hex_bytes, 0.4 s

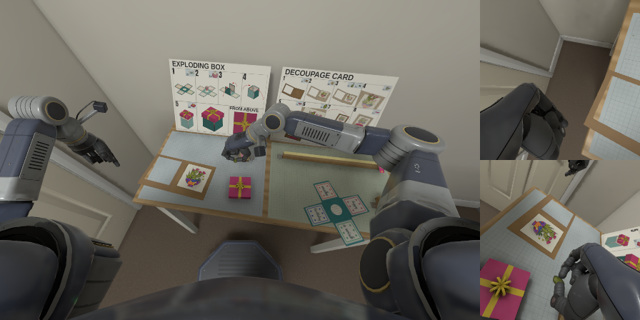R -15 508 337, -1 100 -8, -98 0 22, 0, tips 18 37 105, 19 58 107, 7 45 65, -10 41 58, -21 41 52. L -440 480 304, 38 85 -37, 60 -53 -60, 0, tips 21 -44 80, 17 -47 124, 6 -44 74, -10 -40 66, -22 -38 60. Base. Head 0 56. Camera 581, 0 83 56, 100 0 0

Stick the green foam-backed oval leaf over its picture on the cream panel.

9D8C478397F684A85BFFF8008008008008008008008008008008008008008008007FD7FD800800800800FFF800800800800800800800800800800800800800800800800800800800800
